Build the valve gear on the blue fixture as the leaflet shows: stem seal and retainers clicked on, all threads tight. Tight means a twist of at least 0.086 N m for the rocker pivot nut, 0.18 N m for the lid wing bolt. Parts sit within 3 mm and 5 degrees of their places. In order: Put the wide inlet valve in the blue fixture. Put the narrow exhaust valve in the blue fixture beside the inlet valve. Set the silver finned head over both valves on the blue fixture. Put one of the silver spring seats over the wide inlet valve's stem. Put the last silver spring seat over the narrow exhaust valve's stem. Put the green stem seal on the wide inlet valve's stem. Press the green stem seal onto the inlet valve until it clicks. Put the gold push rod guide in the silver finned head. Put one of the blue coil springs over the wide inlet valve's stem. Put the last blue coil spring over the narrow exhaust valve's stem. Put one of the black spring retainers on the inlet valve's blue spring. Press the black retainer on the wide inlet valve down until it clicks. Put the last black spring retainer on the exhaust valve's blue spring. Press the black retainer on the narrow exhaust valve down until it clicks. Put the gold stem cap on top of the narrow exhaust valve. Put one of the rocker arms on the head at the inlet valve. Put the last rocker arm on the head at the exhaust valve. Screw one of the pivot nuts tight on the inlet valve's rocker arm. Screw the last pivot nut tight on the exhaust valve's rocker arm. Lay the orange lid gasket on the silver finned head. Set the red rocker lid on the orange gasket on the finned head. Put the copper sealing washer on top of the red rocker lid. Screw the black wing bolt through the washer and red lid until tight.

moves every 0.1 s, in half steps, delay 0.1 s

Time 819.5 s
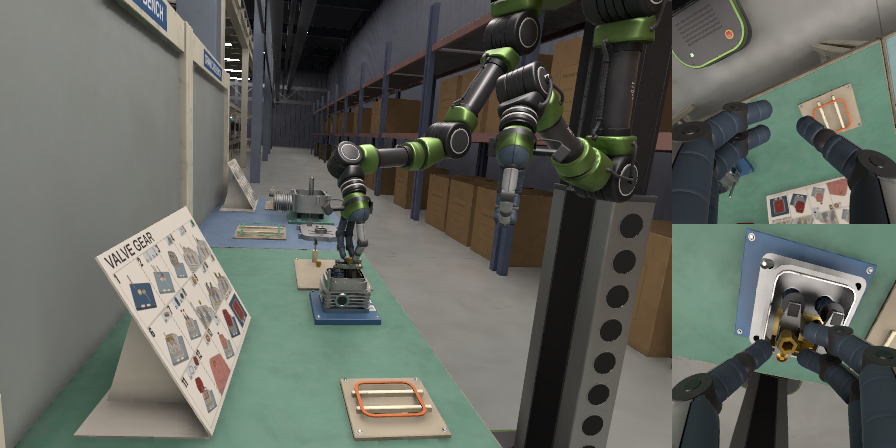C510 R516563515500600500455500590022t500482646i512525647m488518647e583491573 L578522441500600500461500408020t500519645i512482646m488482647e652506495

R503476500i500495500
hold
Ri500498500
hold
hold
R496496520500478500500t500498500i500502500m500501500
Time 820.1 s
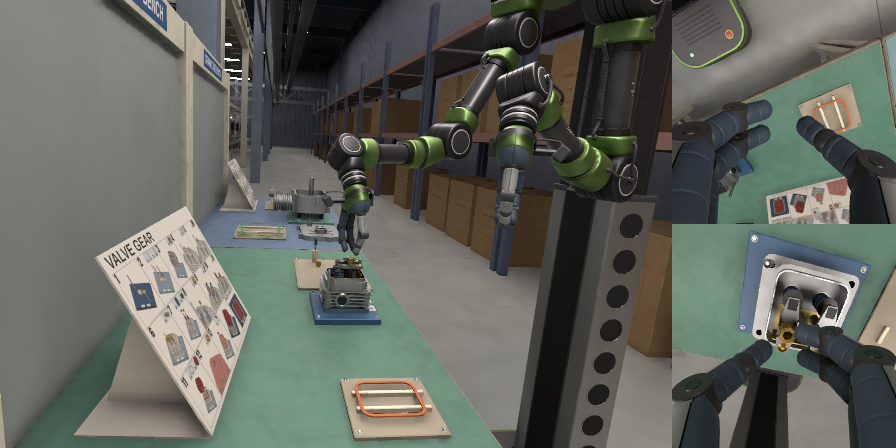C510 R516558515500600500455500590019t500482646i512517647m488518647e583491573 L578522440500600500461500408020t500519645i512482646m488482647e652506495

R493494538498454504500
R489496560495428515500
R488502571491414526500m500501500
R488508580491406535500
R487512583496400538500
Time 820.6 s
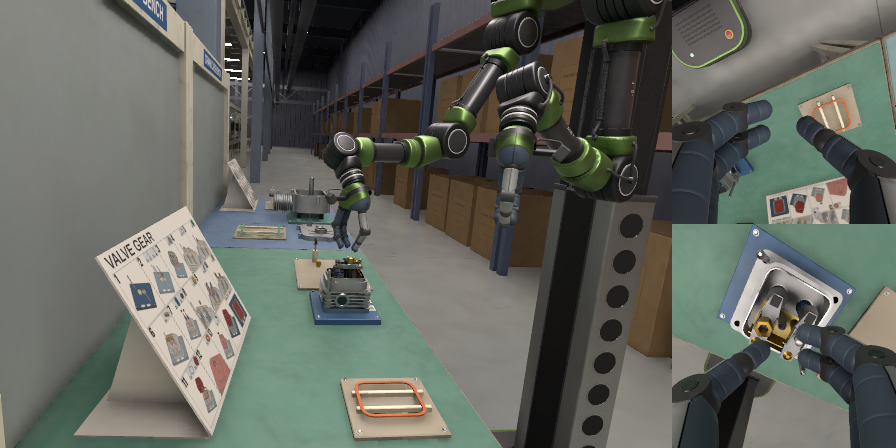C510 R514558522494600497429498570022t500480646i512519647m488519647e582491576 L578522440500600500461500408020t500519645i512482646m488482647e652506495

R486514584505398536500
R486516584515396532500
R483518584522396528500
R484520585530394525500
R482520585533394519500
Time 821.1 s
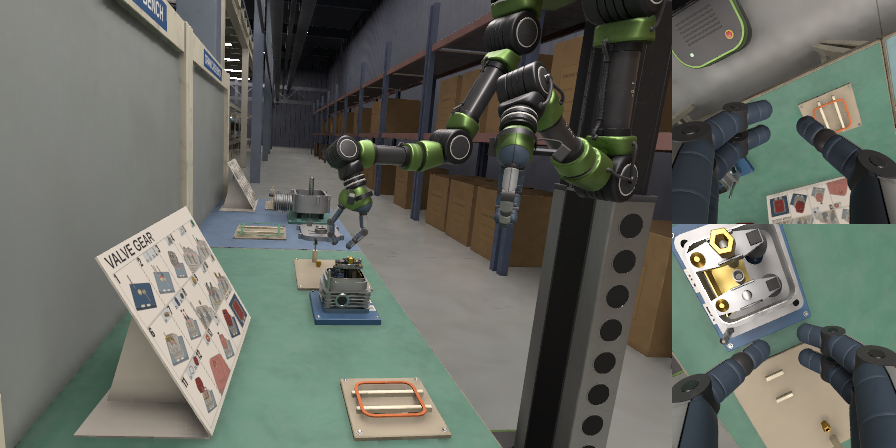C510 R510561539475596487403476506022t500480646i512519647m488519647e587495581 L578522441500600500462500408020t500519645i512482646m488482647e652506495

R480518587536394514500
R480520587538396507500
R481520588540396503500
R480522587539396496500
R479520585536394490500
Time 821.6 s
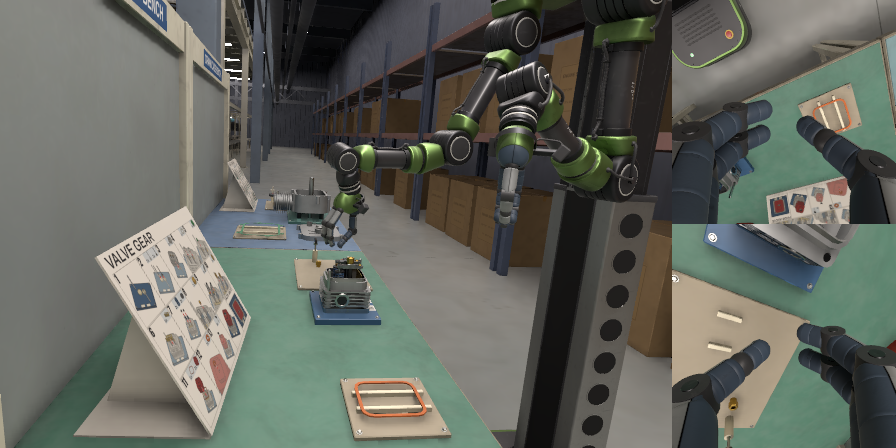C510 R506566557475596490429474434022t500480646i512519647m488519647e587496583 L578522441500600500461500408020t500519645i512482646m488482647e652506495

R477522584532394482500
R477522584527394476500
R477522584521392476500
R476522585516392478500
R477524586511390485500
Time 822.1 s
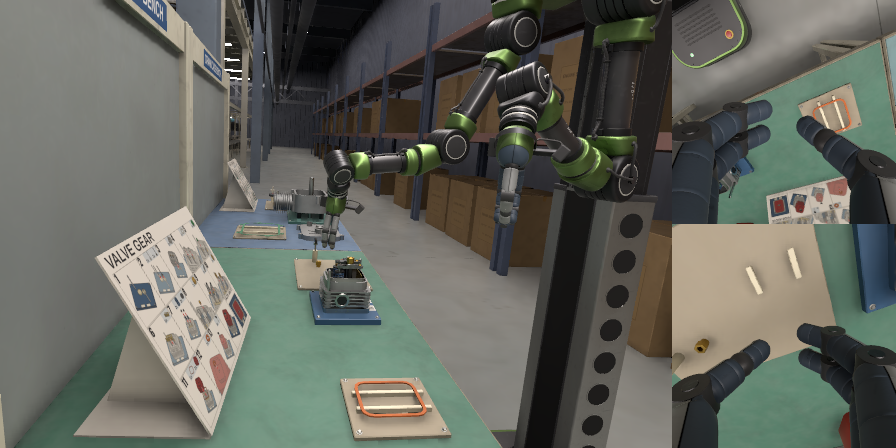C510 R502570574492600497493496400022t500480646i512519647m488519647e585495585 L578522441500600500461500408020t500519645i512482646m488482647e652506495

R480526589506388492500
R481528588503388497500
R481528588501388502500
R480530587498388504500
R479532582498392504500
